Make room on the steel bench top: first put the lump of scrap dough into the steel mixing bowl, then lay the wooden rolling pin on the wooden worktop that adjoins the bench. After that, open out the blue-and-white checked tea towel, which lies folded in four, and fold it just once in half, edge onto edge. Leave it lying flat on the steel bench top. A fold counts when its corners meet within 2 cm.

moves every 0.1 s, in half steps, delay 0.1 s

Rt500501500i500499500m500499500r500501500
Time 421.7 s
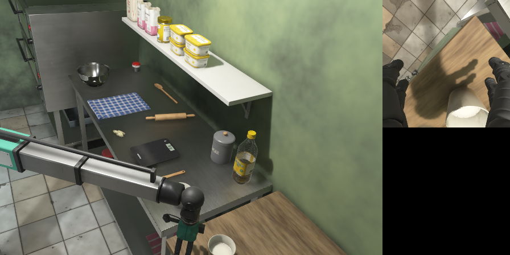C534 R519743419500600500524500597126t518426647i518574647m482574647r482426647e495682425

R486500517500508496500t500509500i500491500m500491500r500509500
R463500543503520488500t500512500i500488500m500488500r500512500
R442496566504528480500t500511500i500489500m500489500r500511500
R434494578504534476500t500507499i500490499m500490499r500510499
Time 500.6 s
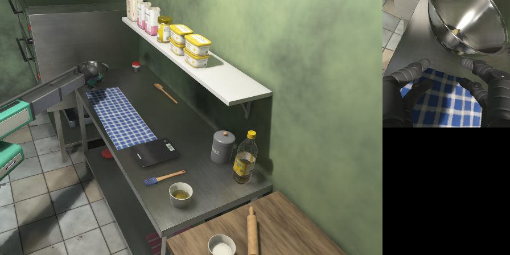C534 R364741710482565574563450560045t519468646i518529646m482529647r482471647e368701643

R474506490503492459500t500507499i500492498m500492498r500508498
R474504490502492460500t500516496i500482494m500482494r500517494
R475504489500492461500t500501501i500504501m500504501r500496501
R476502491498492461500
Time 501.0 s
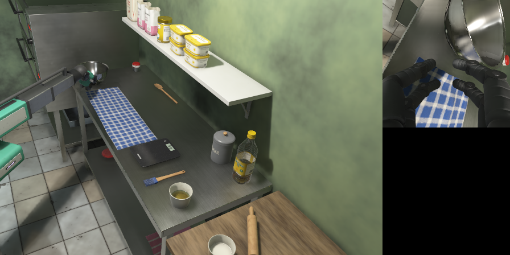C534 R359742708498567575540432562018t519481644i518514643m482514643r482486643e354701639

R479500492500494465500
R481498493498496470500i500505501
R489498496499498483500
R496500500
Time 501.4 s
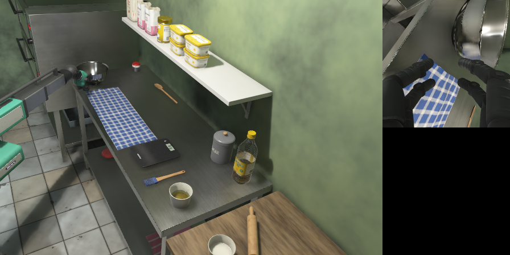C534 R355742706511566574519426564037t519473647i518527646m482527646r482473647e342701637

hold
hold
hold
R502490499e502490499
R500474500e502474499
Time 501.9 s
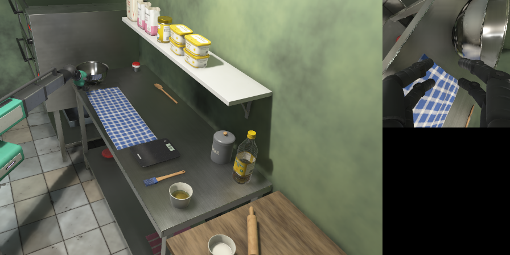C534 R355741706512566574519425564037t519473647i518527646m482527647r482473647e341701636

R500466500e500466500
R500470500e500470500
R500484500e500484500
hold
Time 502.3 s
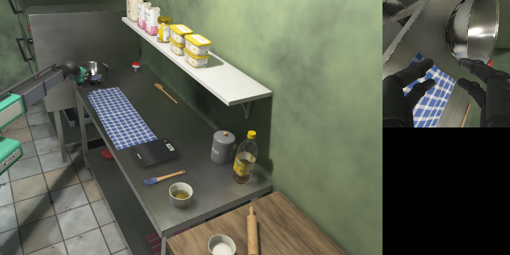C534 R355735706512566574519425564037t519473647i518527646m482527647r482473647e341695636

hold
hold
hold
R520502471501506513500
R542504442501512526500
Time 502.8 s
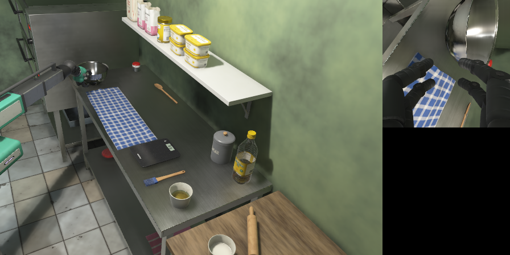C534 R355735706512566574519425564037t519473647i518527646m482527647r482473647e341694636

R556504420500518535500
R559506412499520538500
R560508409496520539500
R562512410491518539500
